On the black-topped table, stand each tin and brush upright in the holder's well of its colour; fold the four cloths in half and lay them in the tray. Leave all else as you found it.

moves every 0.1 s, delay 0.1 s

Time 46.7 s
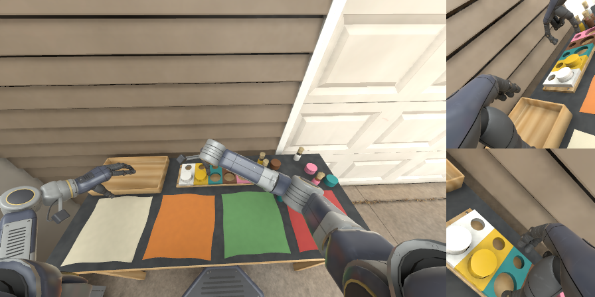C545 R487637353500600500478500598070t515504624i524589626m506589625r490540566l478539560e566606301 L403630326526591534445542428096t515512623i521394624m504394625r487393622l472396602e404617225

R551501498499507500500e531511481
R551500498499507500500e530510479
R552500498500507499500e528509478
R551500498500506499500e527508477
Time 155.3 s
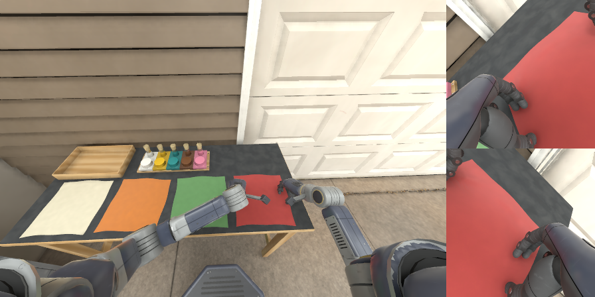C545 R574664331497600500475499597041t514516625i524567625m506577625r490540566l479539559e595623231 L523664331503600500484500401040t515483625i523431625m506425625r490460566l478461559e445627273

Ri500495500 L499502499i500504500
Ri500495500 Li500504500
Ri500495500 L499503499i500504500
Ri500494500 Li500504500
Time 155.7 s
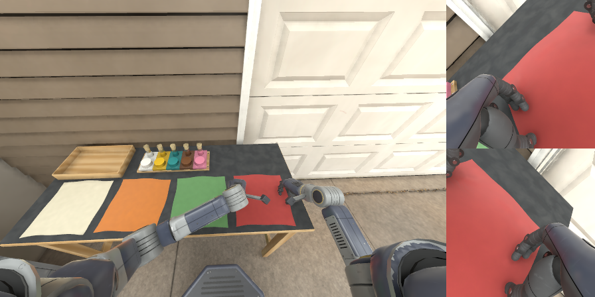C545 R574664331497600500475500597038t514516625i524561626m506576625r490540566l479539559e595623230 L523664330503600500484500401038t515483625i523436625m506425625r490460566l478461559e445627273

Ri500494500 Li500504500
R500504499i500494500 Li500504500
Ri500493500 Li500504500
Ri500493499 Li500504500
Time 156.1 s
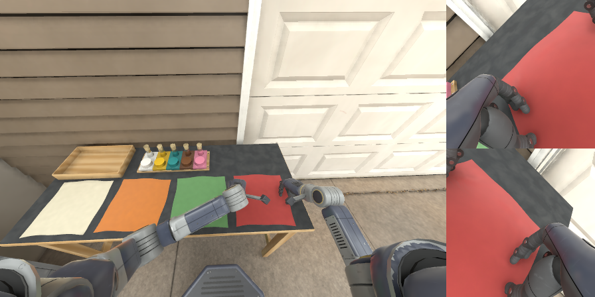C545 R574664331497600500475499597035t515516625i524555626m506576625r490540566l479539559e595623230 L523664330503600500484500401035t515483625i523441625m506425625r490460566l478461559e445627273

R500504498t500504500i499496499 Li500505500
Rt501512499i498494498m500495499r500500499 Li500505500
R500503498t501520497i498493497m500491498r500500497l500500497 Li500505500
Rt502526494i497491496m500488497l501500497 Li500505500
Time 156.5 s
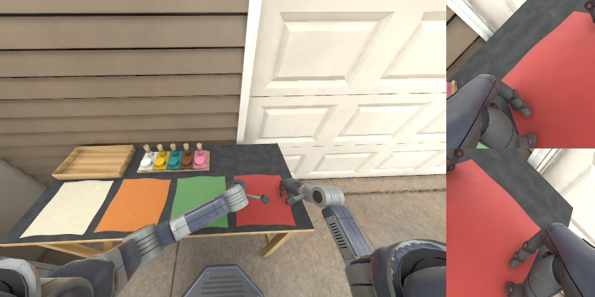C545 R574664331497600499475500597030t515517625i523549625m506575625r490540565l479539559e595623231 L523664330503600500484500401033t515483625i523447625m506425625r490460566l478461559e445627273

Rt502524494i498492496m500490497r500500497 Li500505499
Rt502516496i498494498m500493499r500500497l501501498 Lt500496499i500502499
Rm500495499l500500498 Lt501487498i499504498m500504499r500500499l501499499
R499502499t501511497i498494497m500496500r500500497l500500498 Lt501479496i498505497m500508498r500500497l501499497
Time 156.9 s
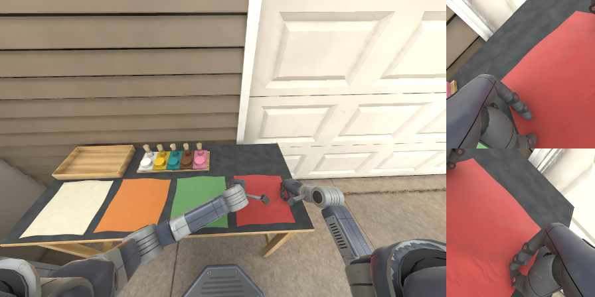C545 R574665331497600499475500597004t515535622i522544623m506563622r490540561l479540555e595623230 L523664330503600500484500401030t515483624i523452625m506425625r490460566l478461559e445627273

Rt502513496i498493497m500495500r500500497l500500498 Lt502476495i498508497m500510498
Rm500496500l500501498 L500503499t501482496i498507498m500510498r500500497l501500497
R500502500t502513496r500501498l500501498 Lt501487497i498507498m500507499r500500497l500500498
Rt502514495m500497499l500501498 L499503500t501490497i498507497m500506499r500500497l500500498
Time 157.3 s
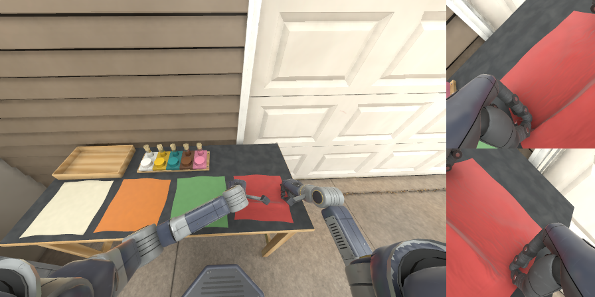C545 R574665331497600499475500597000t515536622i521544623m506557622r491540558l479541553e595623230 L523665330503600500484500401002t516463622i522456623m506436623r490460562l479461556e445627273

R500503500 L498503500t501489496m500505499r500500497l500500498
Rr499501499l500501499 L498503500t501488496m500504499r500500497l500499498
L498503500m500504500l500499498
Rr499501499 Lt502488496r500499498l500499498
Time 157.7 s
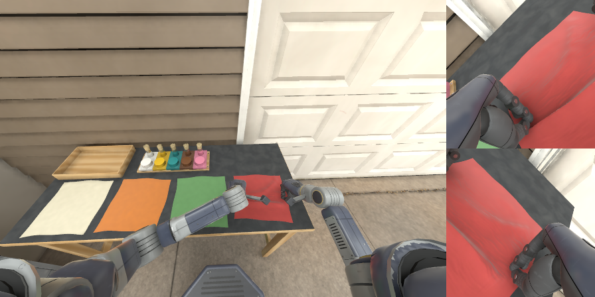C545 R574665331497600499475500597000t514537622i521544623m506555621r490541557l478541551e595624230 L523665330504600500484500401000t515462621i524456623m506441622r490460559l479460553e445627273

Rt503514495r500502499 L499504500t502488496i496506497m500503500l500499498
Lt502487496r500499498
Lr499499499l500499499
Li498508497m500501500r499499499
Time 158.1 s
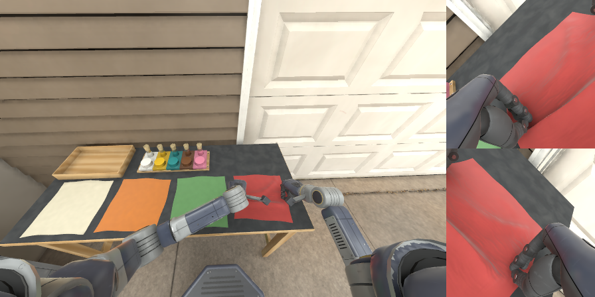C545 R574665331497600499475500597000t514537622i521544624m506555621r490543556l478542551e595624231 L524665330504600500483501401000t513459621i522456624m506444622r491459557l478459551e445627273

Lr499498499
L497505500m500501500
Lt504490496i496505497
hold
L498504500
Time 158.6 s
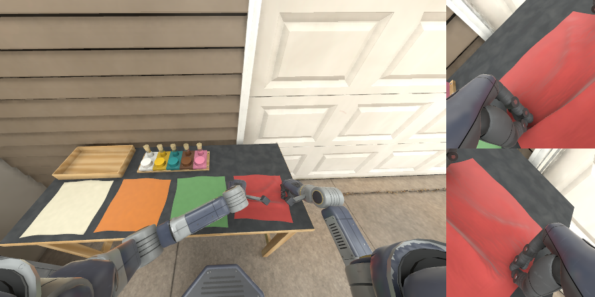C545 R574665331497600499475500597000t514537622i521544624m506555621r490543556l478542551e595624231 L523665330504600500484501401000t513458621i524457623m506445622r490457556l478458551e445627273

Li498507497
hold
hold
Lm499501500
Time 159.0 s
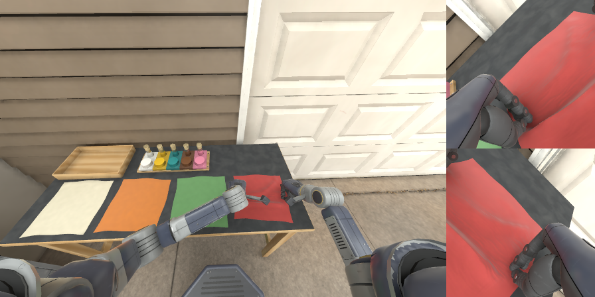C545 R574665331497600499475500597000t514537622i521544623m506555621r490543556l478542551e595624230 L523665331504600500484501401000t513457620i523458623m506445622r490457556l478458551e445627273

Li497505498
hold
hold
R500502501 L499504499
hold
hold
R500503500
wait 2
R500499500 L499500499
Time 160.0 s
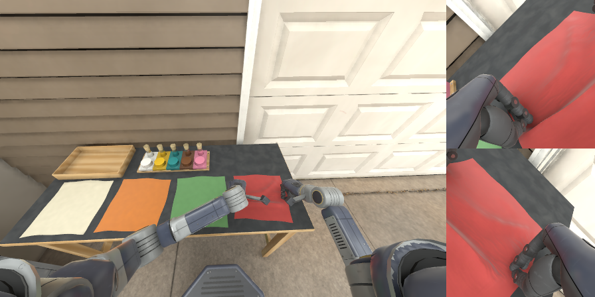C545 R574665331497600499475500597000t514538622i521544623m506555621r490543556l478542551e595624230 L523665331504600500484501401000t512457620i523458623m505445622r490457556l478458551e445627273

R500495500 L499496499
R500491500m500499500 L499492499t504491497
R499489499t504512496 L499490498
R499489498 L499489498
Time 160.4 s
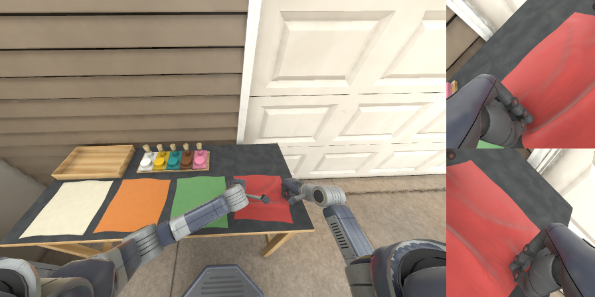C545 R574663330497600499475500597000t513539621i521545624m506555621r490543556l478542551e595623230 L523663330503600499484500401000t512456620i523458623m505445622r490457556l478458551e445627272

R499491499t502499503i502501501m500502504r500497510l501497509 L499491499t505491497m500502500
Lm500502499
Rt502500502i502504501m500500503 Lt503504504i501496502m501499503r500503510l501503509
Rt501504501m500496501l500500502 Lm501500503
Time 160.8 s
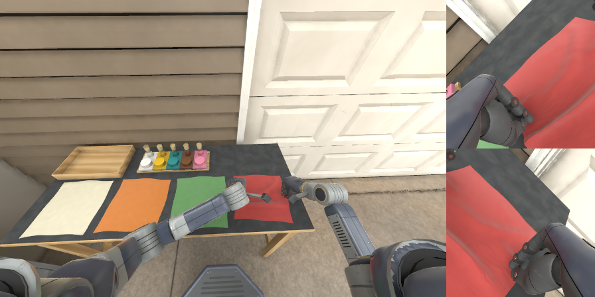C545 R574660330497600499475500597000t514538624i523548625m506556625r490540565l479539559e596623231 L523660330503600500484500401000t512456621i523458623m505445622r490457556l478458551e445626273

R499498496t500505500m500495500 L499497496t503502503i500493502
R498496489t501503499i499499500m500498499e502497492 L499493490t502498501m500504500
R497494483t501511496i498494498m500495497r500501498l500501498e521482486 L498491483t502499500i500497501m500501500
R497495478t502518492i497490496m499492495r500500497l501500497e545459484 L498491477t503497499i500499500m500502499r500499498l500499498
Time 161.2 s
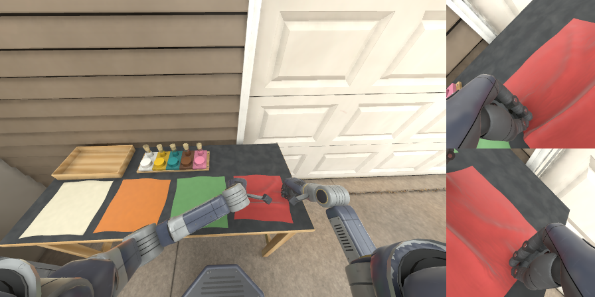C545 R574659327497600499475500597000t515541624i524551626m506552625r490540566l479539560e596622229 L523658327503600500484500401000t512458624i523453625m506446625r490460566l479461560e445627273

R497498474t502518493r500500497l501500497e551446486 L499495474t503497499r500500497l501500497
R497500473t502508497i499496498m500497499r500500497l501501497e542446490 L500499473
R497503475t501501500i500499499m501500500r500500497l501500497e530454494 L500504476r500500497l500500498
R497508479r500500497l500500498e520465497 L499512482l500499498
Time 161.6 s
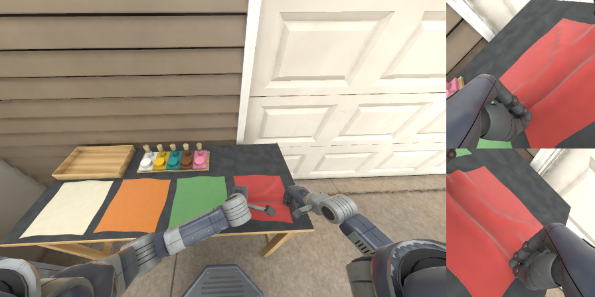C545 R573659317497600499475500597000t515544623i524550625m506551624r490540562l479540556e615602223 L523657316503600500484500401000t512457624i523453624m506446625r490460563l479461557e445629267

R497511485i500499500m499500500r500501498l500501498e512478500 L499516489i501498500r500499498
R498511492500499500500t500502499e506490503 L499515495t502498499r500499499
R499509498l500501500e503497504 L499511498
Rt501502500i499497499m500499500r500501501l500500501
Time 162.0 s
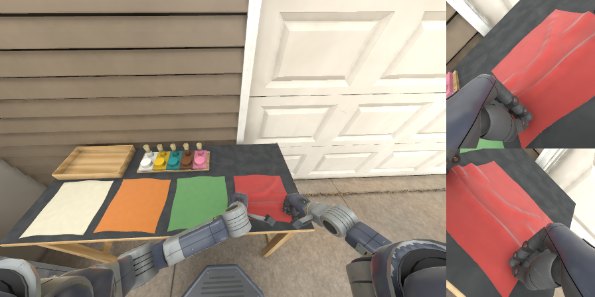C545 R572663312497600499475500597000t515543624i524551626m505552625r490541559l479541554e621592223 L523663313503600500484500401000t512457624i523453624m506446625r490459561l479460555e444631262

Rt501502500
hold
Rt501503499 Li501497500
R499500499 L500500499
R499501499 L500501499
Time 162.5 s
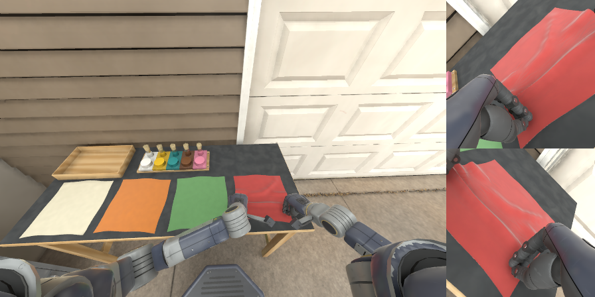C545 R572664312497600499475500597000t515543624i524550626m506552625r490542560l479541555e621592223 L523664313503600500484500401000t512458623i523454624m506446625r490459561l479460555e444632261

hold
R499501499 Lt502496499i500502499m500503499
R499502499t501505498i499494498m500498498 L499501499t503488495i499506497m499506497l500500499
R499502499t502513495i497491497m500494497 Lt504481492i497509496m499509495r500499498l500499498
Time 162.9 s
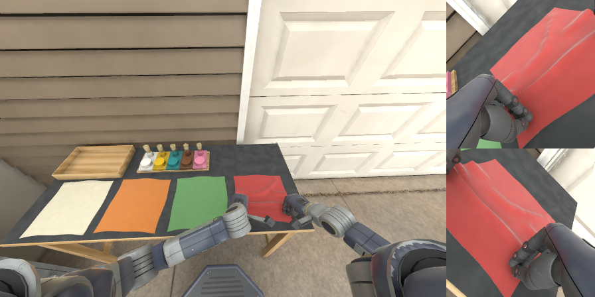C545 R572664312497600499475500597000t515543624i524550626m506552625r490542560l479541555e621592223 L523664313503600500484500401000t512458623i523455624m506447625r490459561l479460555e444632261

R500502498t503519491i496488495m500491495r499500498l500500499 L499501498t505480492r500499497
R500502497l500501498 L499501495t505482493l500499498
R500501497r500501497 L500501493i497504498r500499497l500499498
R500501496l500501498 L501502492l500499498
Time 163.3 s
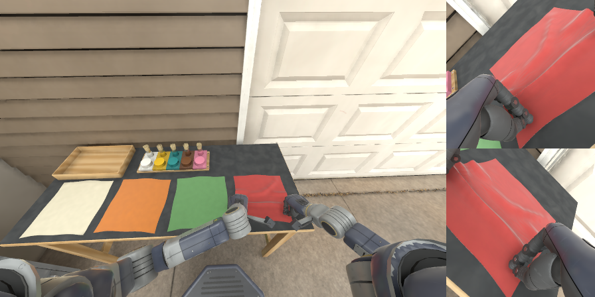C545 R572665312497600499475500597000t514545623i524547624m507550624r490542559l478541553e621592223 L523665312503600500484500401000t512454623i523458623m506446624r490458558l478459553e444632260

R500501495r500501498 L501501491i497505498r500499498
R501501495 L501501489
R501502495l500500499 L501501489i498506497
R501502495r500501499 L501501490
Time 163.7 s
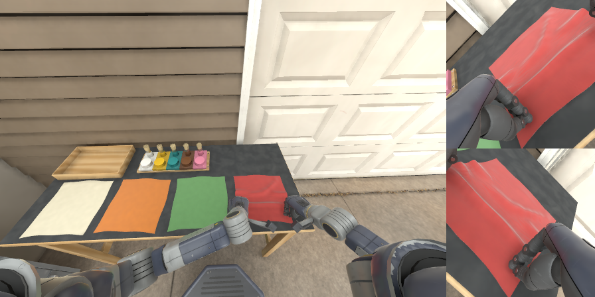C545 R573665310497600499474500597000t514545623i524547624m507551624r490543557l478542552e621591221 L523664309503600500484500401000t512453622i523456623m506446625r490457556l478458551e444632259

R501502494 L501502491
R501502494 L501502491
R501502495 L501501491
R501503496
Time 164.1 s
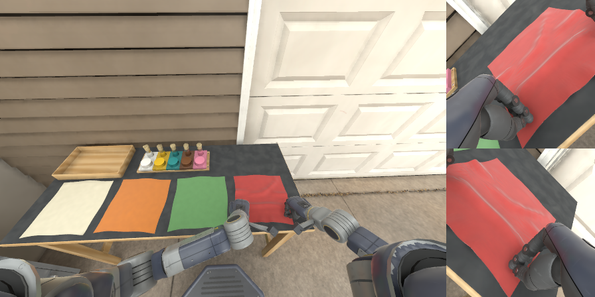C545 R573665309497600500474499597000t514545623i524547624m507551624r490543556l478542551e621590221 L524664306503600500484501401000t513453622i524457623m506446625r490457556l478458551e445633256

hold
hold
R500496497t503517493e509486509 L500495498
R500490498t502509496i499499499m499498498r500499501l501499501e514476514 L500488498t504494497i499500500m500504498r500500501l501501501
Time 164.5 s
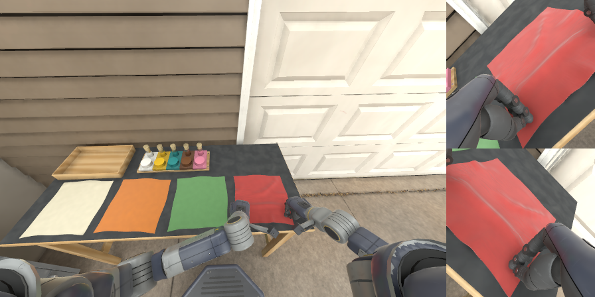C545 R573665309497600499475500597000t514545623i524547624m507551624r490543556l478542551e621590221 L524664305503600500484500401000t513453622i524457623m506446625r490457556l478458551e445633256

R500482503t501491501i501512502m500511501r500498506l501498505e513474516 L500481504t502512501i501485503m500491500r500503503l501501502
R499480508t501479502i501525502m501520502l500499505e512476519 L499480510t502524502i501473502m500482500r500502506l501503506
R499486517t501477502i500525501m500516502r500499504l500498507e509485526 L498487519i501474502l501502507
R500494524t500482501m499514501r500500502e506494528 L499495526t501519501i500486500m500488501r500500503l500501505
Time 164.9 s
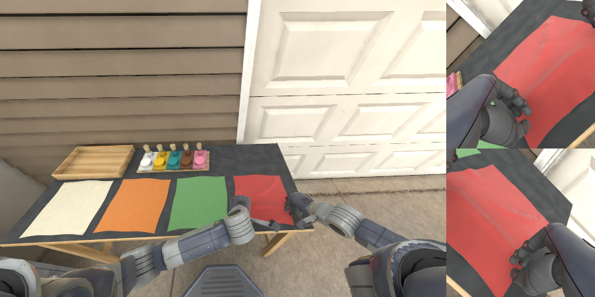C545 R573658312497600499475500597016t515532624i524561628m507564625r490541561l478540556e627579228 L524657309503600500484500401016t515468624i525439626m506434625r490460561l479460555e445631262

R501498527i499509498r500500502l501499503e504498529 L499499529i499491500r500500502l500500503
R502500527i500503499m500505500e502500528 L498500528r500500502
R501499524r500500502e500505520 L498500526i499496500r500500502
R500499521r500500502 L498499523r500500502
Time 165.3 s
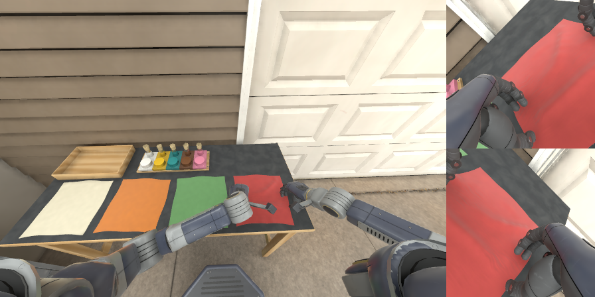C545 R574657323497600499475501597040t515519625i524574625m506574625r490541563l479539559e629577240 L524657321503600499484500401039t515480624i524426626m506426625r490459564l479461559e446629269

R500499516 L499500517r500500502
R500499511r500499501 L499500512
R500499505r500499501 L499499506
R499499501
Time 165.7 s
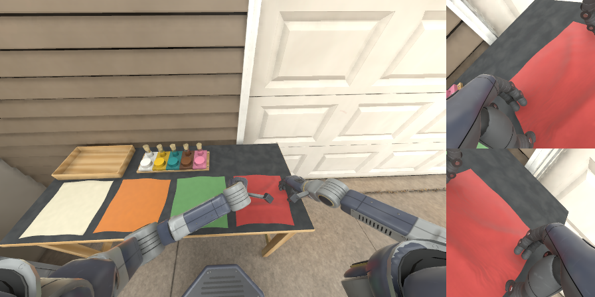C545 R574657330497600499475501597040t515519625i524574625m507574625r490541565l479539559e628578247 L523657328503600499484500401040t515481624i524426626m506426625r490460566l479461559e446626273

hold
hold
hold
Lt500503501i500495501m500504498
Lt500512502i497485502m499517487
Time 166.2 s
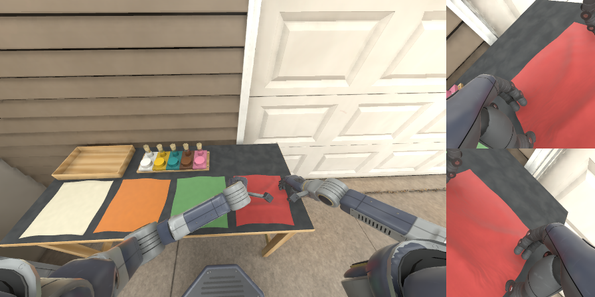C545 R574657330497600499475500597040t515519625i524574625m507574625r490540566l479539559e628578247 L523657328503600500484500401040t515481624i524426626m506426625r490460566l479461559e446626274

Lt500522501i496477500m499529467
Lt500524499i494478498m500524458
Lt500520497i494483496m501512465
Lm501502485
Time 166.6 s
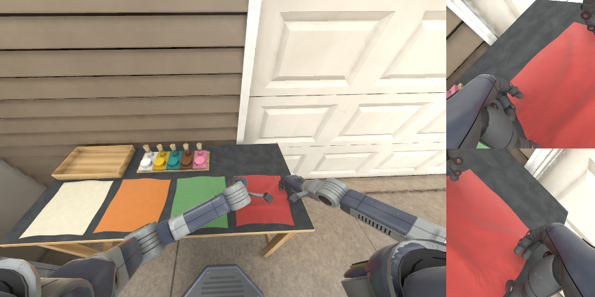C545 R574657330497600499475500597040t515519625i524574625m507574625r490540566l479539559e628579247 L523657328503600500484500401058t515501626i520403626m505454594r490460566l479461559e446626274

Lm500501494
Lm500500497
hold
hold
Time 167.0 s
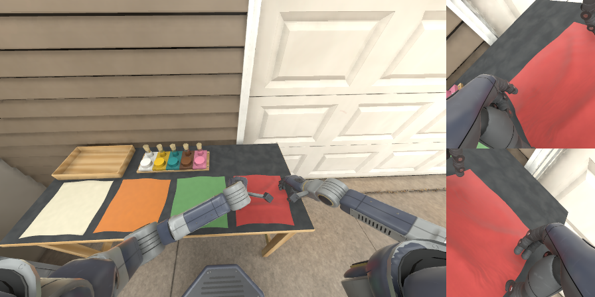C545 R574657330497600499475500597040t515519625i524574625m507574625r490540566l479539559e628579247 L523657328503600500484500401072t515512623i515394623m506457576r490459566l479461559e446626274

Ri500502501 Lm500500499
Rt500494501i498509502m499493497
Rt500483501i496519501m498475479
Rt500475500i495525499m499472463
Rt500475497i494522497m501480458
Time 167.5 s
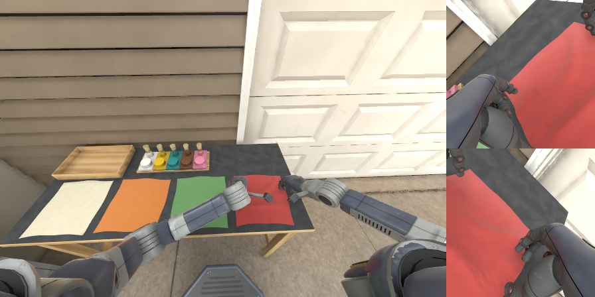C545 R574657330497600499475500597046t515513626i522584627m505564620r490540566l479539559e628579247 L523657328503600500484500401072t515513623i515394623m506456574r490460566l479461559e446626274

Ri495513497m501493474
Rm501498486
Rm501499494
hold
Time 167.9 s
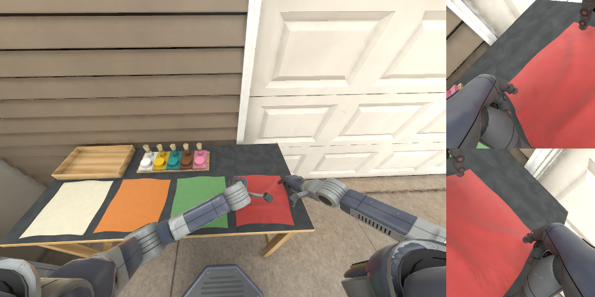C545 R574657330497600499475500597071t515489623i516605624m506544578r490540566l479539559e628579247 L523657328503600500484500401072t515513623i515394623m506456574r490459566l479461559e446626274

hold
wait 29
R499501499t501504501i500495501 L499502499t500498501i500504502
R499503499t500515502i499485502 L499503500t500490502i500516502
R498504499t500517501i499483501 L499504500t500488502i500517502
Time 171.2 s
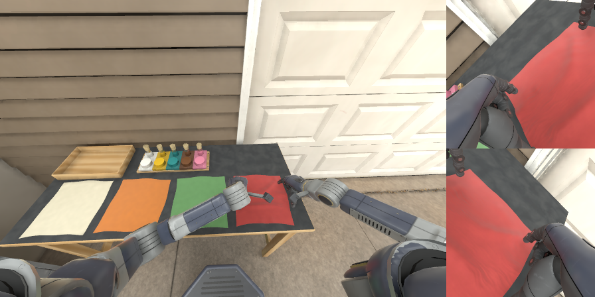C545 R574658330497600499475500597070t515489623i515605624m507543575r490540566l479539559e628579247 L523657328503600500484500401072t515512623i515394624m506456574r490460566l479461559e446626273

R498503499t500514500i500486500 L499504500t500487501
R498503499t500509500i500496500 L499504500t500491500i500507499
R499503499t500503500i500498500 L499503500i500503500
R499504499t500503500i500497500 L499503500t500497499i500503500
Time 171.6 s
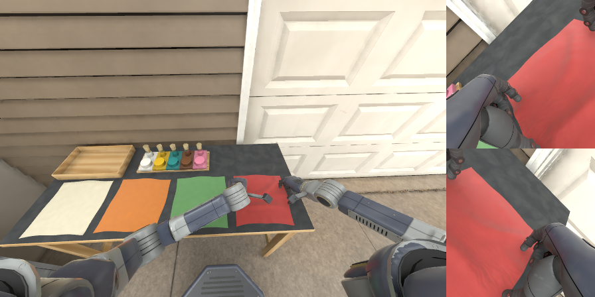C545 R573659330497600499475500597044t515507624i515587625m507543575r490540566l479539559e628581247 L523659329503600500484500401047t515497626i515412626m506456574r490459566l479461559e446627273

R498504499i500497500 L499504500t500502500i500504500
R498503499 L499504499t500494500i500511499m500500498r500500499l500500499
R498503499 L499504499t500498500i499500500m501500500r500501500l501500500
R498503499 L499504500i500497500m500500501
